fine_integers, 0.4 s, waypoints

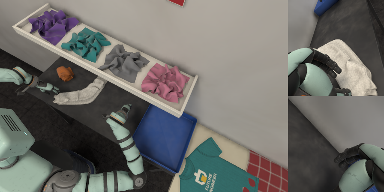R 566 -268 902, 8 1 -100, 100 0 8, 68, tips 12 -1 105, 18 79 105, 3 79 105. L 464 183 883, 0 0 -100, -54 84 0, 31, tips 13 -18 105, 18 -61 105, 4 -61 105. Base. Camera 280 -426 1776, 45 11 -89, 45 -89 12
56631,-26830,90245,21874,21777,985,6771,1222,-100,10460,1780,7929,10545,304,7932,10528,46412,18334,88295,8831,-30144,-73,3114,1266,-1757,10451,1759,-6127,10519,387,-6135,10479,0,0,0

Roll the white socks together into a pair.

56510,-27757,90246,21833,21730,1015,6775,1230,-95,10464,1775,7952,10541,310,7956,10528,46406,18372,87708,8844,-30192,292,3395,1266,-1457,10451,1759,-6327,10519,387,-6335,10479,4,1,-1
